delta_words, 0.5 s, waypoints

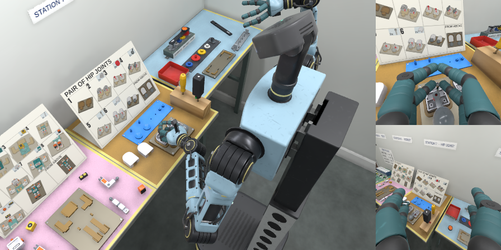R 213 635 1045, -95 29 8, 6 -7 100, 112, tips 19 -66 131, 19 66 131, -19 66 131, -19 -66 131. L -100 1051 816, -58 34 74, 79 0 62, 0, tips 19 5 130, 19 -8 131, -19 -12 131, -19 10 131. Base. Camera 1155, 0 79 62, 100 0 0

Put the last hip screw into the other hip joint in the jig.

R away 1 tipaway 0 L down 6 near 6 tipaway 0t500498499i500503499m500505498r500494498 B501499500
